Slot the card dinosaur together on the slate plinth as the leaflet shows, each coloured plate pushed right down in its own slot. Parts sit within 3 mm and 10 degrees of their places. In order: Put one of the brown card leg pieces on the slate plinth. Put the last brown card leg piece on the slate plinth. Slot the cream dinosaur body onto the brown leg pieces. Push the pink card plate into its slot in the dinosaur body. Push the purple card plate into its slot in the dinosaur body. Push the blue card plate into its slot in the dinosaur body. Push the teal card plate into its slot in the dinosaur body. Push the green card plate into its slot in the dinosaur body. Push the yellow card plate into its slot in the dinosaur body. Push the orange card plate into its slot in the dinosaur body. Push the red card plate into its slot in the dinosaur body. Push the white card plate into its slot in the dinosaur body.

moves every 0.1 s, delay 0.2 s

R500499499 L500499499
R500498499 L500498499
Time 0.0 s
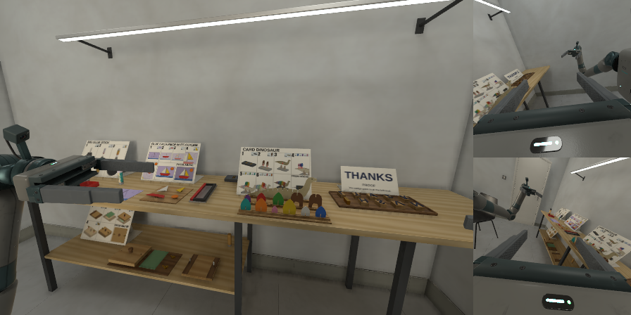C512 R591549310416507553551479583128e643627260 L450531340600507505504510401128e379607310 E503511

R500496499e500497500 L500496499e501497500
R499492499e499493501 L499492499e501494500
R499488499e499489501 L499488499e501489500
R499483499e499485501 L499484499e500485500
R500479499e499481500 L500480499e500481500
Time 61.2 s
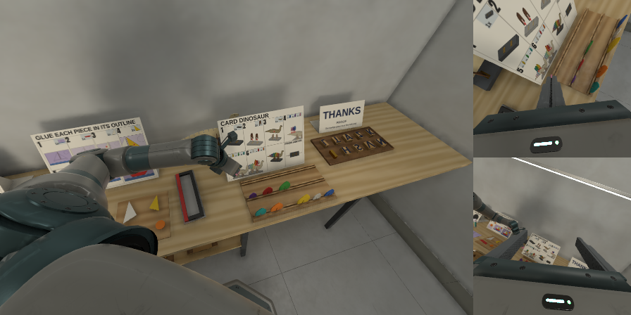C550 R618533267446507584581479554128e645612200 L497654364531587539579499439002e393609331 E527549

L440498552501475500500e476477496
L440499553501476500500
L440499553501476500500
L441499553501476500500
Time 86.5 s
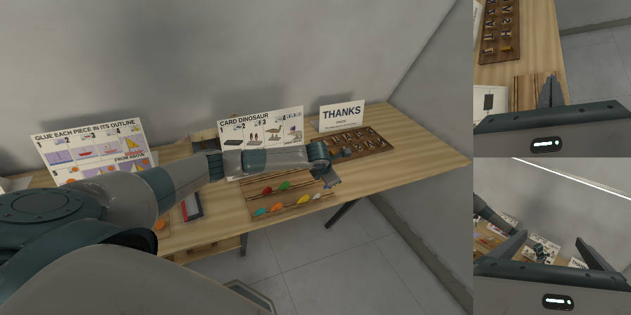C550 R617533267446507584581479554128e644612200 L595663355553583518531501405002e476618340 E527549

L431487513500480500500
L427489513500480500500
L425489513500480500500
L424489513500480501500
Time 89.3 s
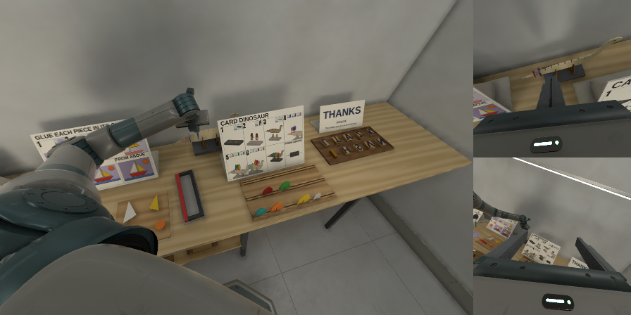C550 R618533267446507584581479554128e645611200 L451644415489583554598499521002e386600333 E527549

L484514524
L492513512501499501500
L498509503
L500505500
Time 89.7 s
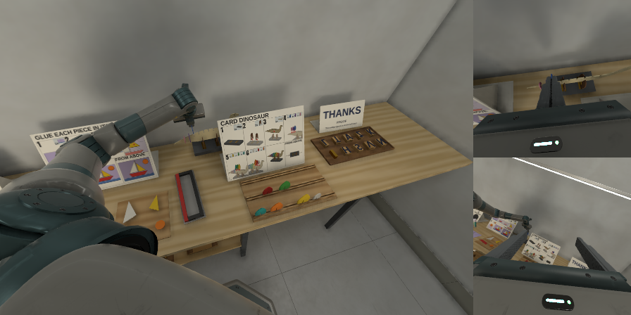C550 R618533267446507584581479554128e645611200 L443648427484583553595499530002e390601335 E527549

hold
hold
hold
hold
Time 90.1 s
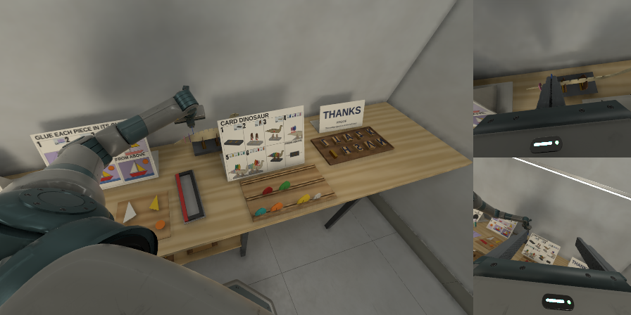C550 R618533267446507584581479554128e645611200 L443650428483583553595500530002e391602335 E527549

hold
hold
L500499499
hold
hold
L500499499
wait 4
L500500499
L500502499500500499500
L500505499
L500507499
L500510499
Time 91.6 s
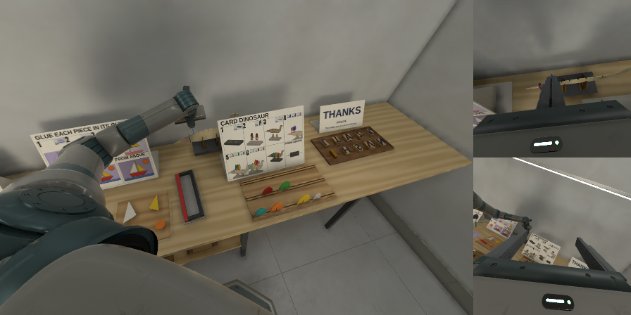C550 R618533267446507584581479554128e645611200 L443650428483583553595500530002e391602335 E527549

L500511499
L499512499
L499512499
L499513499
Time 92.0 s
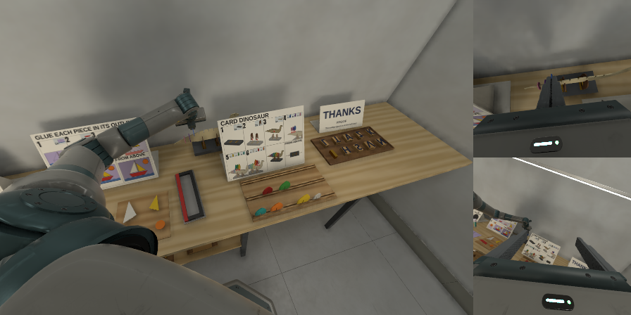C550 R618533267446507584581479554128e645611200 L443653428484583553595499530002e391603335 E527549

L500513499
L500513499
L500512499
L500510499
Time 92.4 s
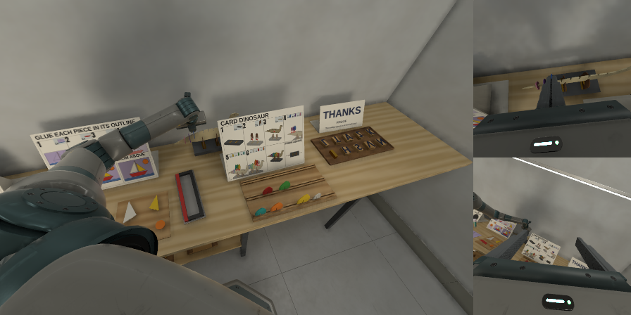C550 R618533267446507584581479554128e645611200 L443658428484583553595499530002e392605334 E527549

L500508499
hold
hold
hold
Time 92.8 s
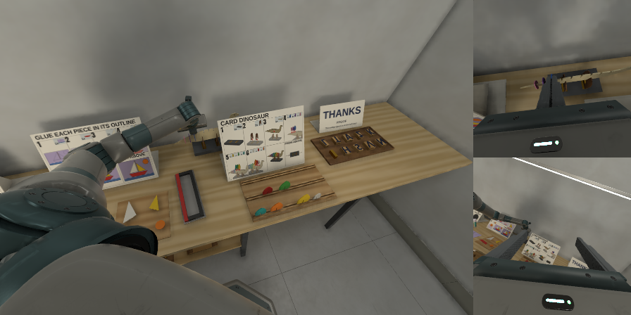C550 R618533267446507584581479554128e645611200 L443661427484583553595499530002e392606333 E527549

L499499499
hold
hold
L499499499500500500514
L499499499500500500508
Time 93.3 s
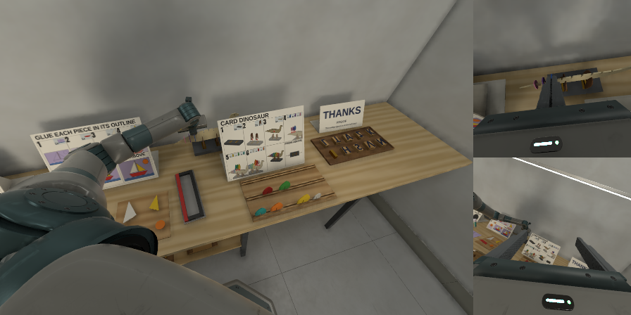C550 R618533267446507584581479554128e645611200 L443662427484583553595499530002e392607333 E527549

hold
hold
L500491499
L500478499
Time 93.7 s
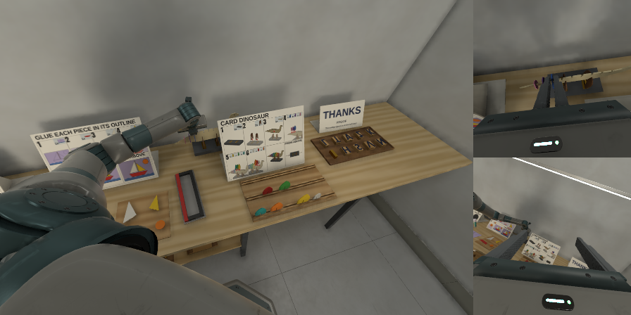C550 R618533267446507584581479554128e645611200 L443662427484583553595499530010e392607333 E527549

L503464492
L509458478500501500500
L514463466499506501500
L517475463498513502500
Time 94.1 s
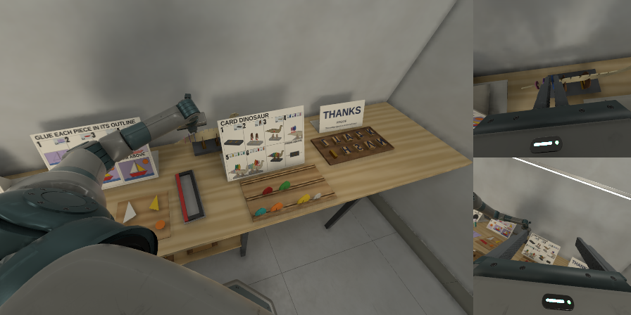C550 R618533267446507584581479554128e645611200 L443657427484583553595499530010e391605334 E527549

L519487459496520502500e479484493
L522496452495524502500
L526499443495526502505
L529500437495526502500
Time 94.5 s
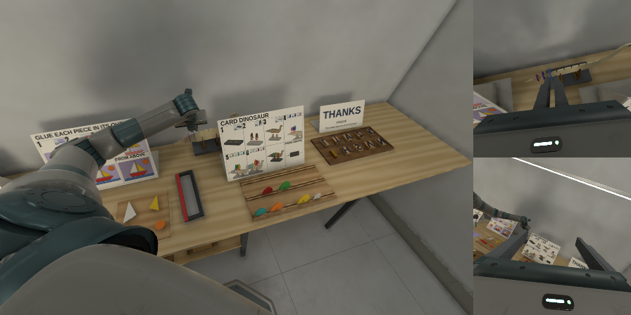C550 R618533267446507584581479554128e645611200 L448647417488583554598501520010e386600333 E527549

L531501434495526502500
L534502434495526502500
L536504435495526503500
L539505437495526502500
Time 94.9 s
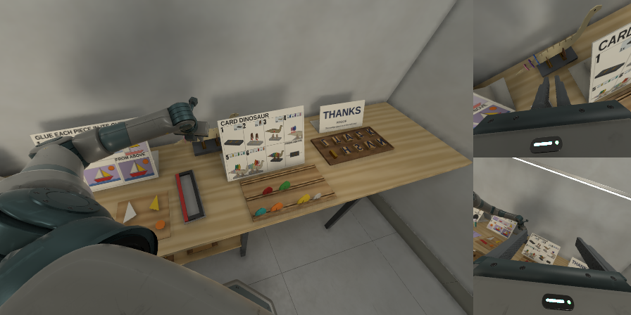C550 R618533267446507584581479554128e645612200 L458647398501586551600504491015e380596329 E527549

L541506439495526502500
L543507441494526502500
L546507443495526502500
L548508445495526503500e529521512
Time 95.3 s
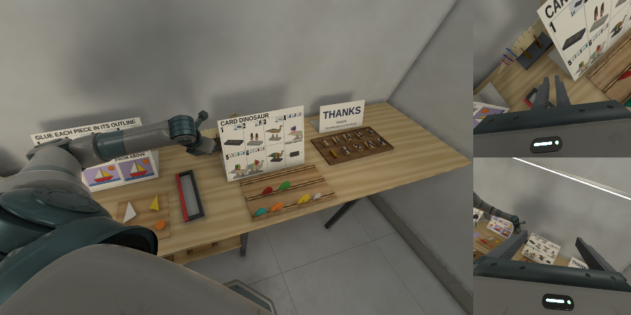C550 R618533267446507584581479554128e645612200 L470649379512588545593506463015e379598328 E527549

L551510448495526503500
L553511450495526502500
L555512452495526502504
L557513453495526502500
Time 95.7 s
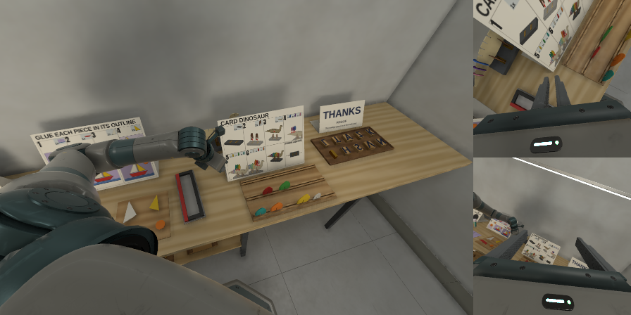C550 R618533267446507584581479554128e645612200 L485651361521591536578506438015e387604331 E527549

L557513455495526502500
L555513458495526502500
L549512463495525502500
L541512468496524502500
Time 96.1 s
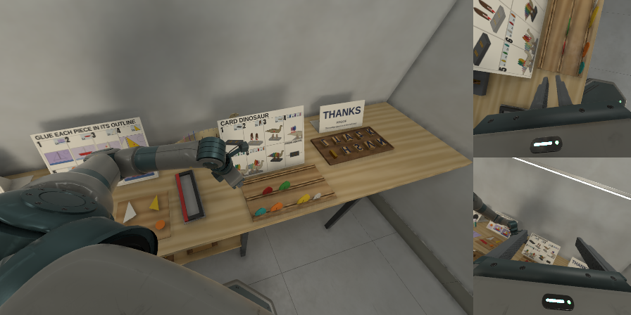C550 R618533267446507584581479554128e645611200 L503656346527593524557504418019e403614335 E527549

L535514472496519502503
L531518476498512501500
L524520481499506500500
L514519488
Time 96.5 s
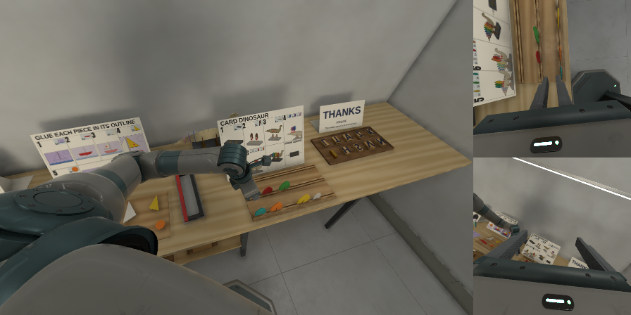C550 R618533267446507584581479554128e644611200 L518660336529595512534501406023e417619338 E527549

L505515494
L501510497
L499506499
hold
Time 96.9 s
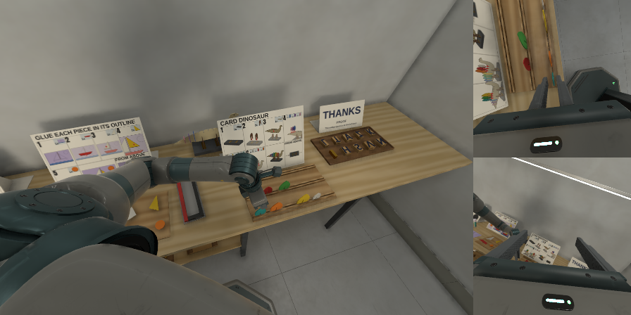C550 R618533267446507584581479554128e644611200 L524666331529595509529500404022e423623336 E527549

hold
hold
L499499500
hold
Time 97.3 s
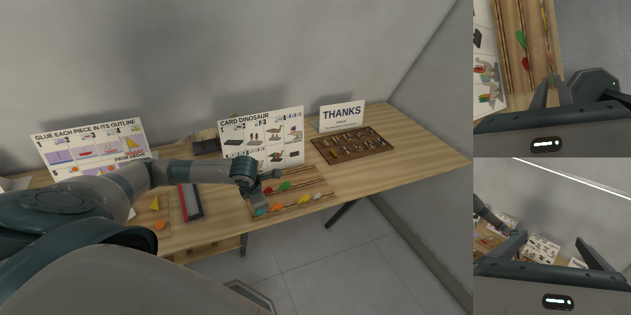C550 R618533267446507584581479554128e644611200 L525668331530595509529500404022e423624335 E527549

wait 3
L498499500
hold
hold
L498510500
L498520500
L498528500
L499528500
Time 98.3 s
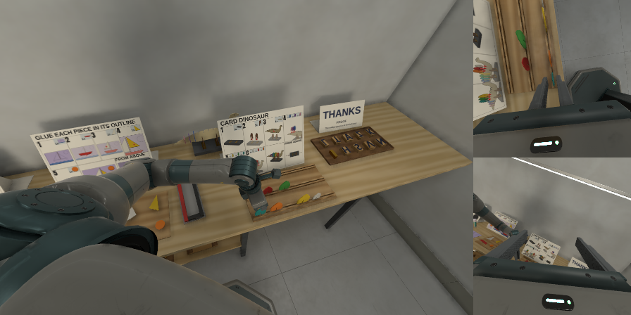C550 R618533267446507584581479554128e644612200 L524669331530595509529500404022e422624335 E527549

L499523500
L499517499
hold
hold
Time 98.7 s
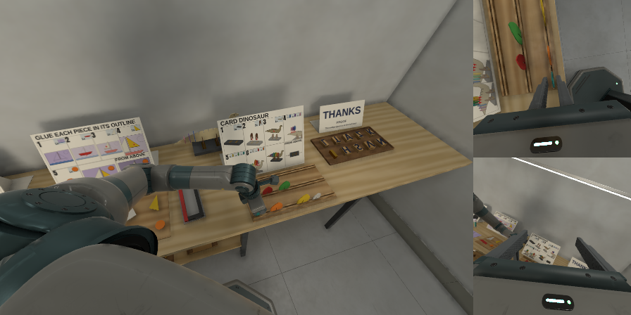C550 R618533267446507584581479554128e644611200 L524678331530595509529500404022e421627332 E527549

hold
hold
L499500500500500500478
hold
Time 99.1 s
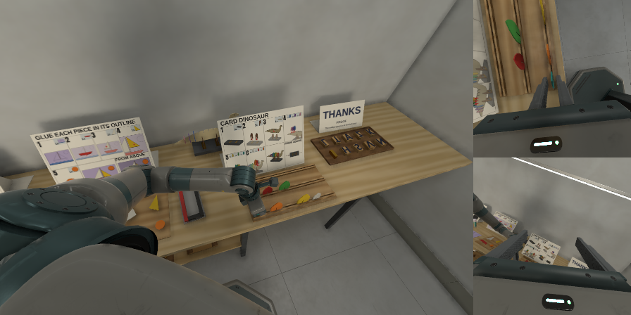C550 R618533267446507584581479554128e644612200 L524680331530595509529500404022e420627331 E527549

hold
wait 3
L498485501
L495471503
L485459512500498500500
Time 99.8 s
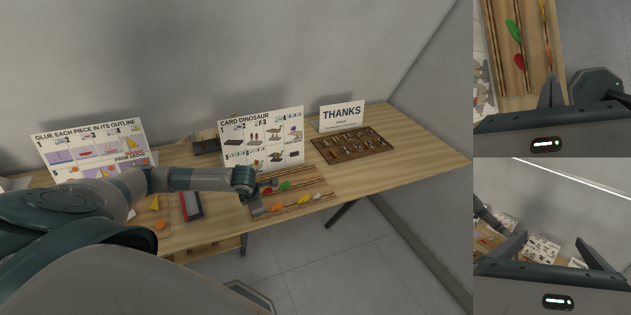C550 R618533267446507584581479554128e644612200 L524680331530595509529500404002e420627331 E527549

L475457521499496500500
L469465526499489500500
L468473528500483500500e476480507
L464480532500477500500e473482503
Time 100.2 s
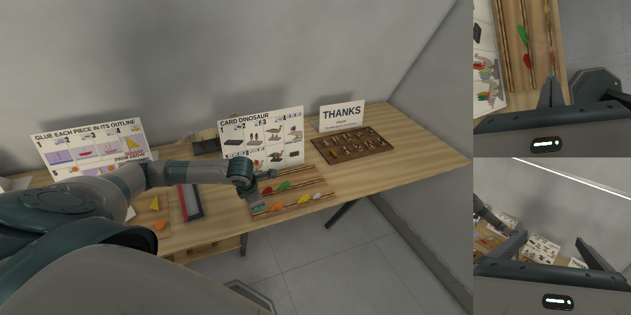C550 R618533267446507584581479554128e644612200 L521670334530595510530500405002e418623335 E527549

L458481538500475500500
L451480544500474500500
L447479547500474500500
L445479548500474500500
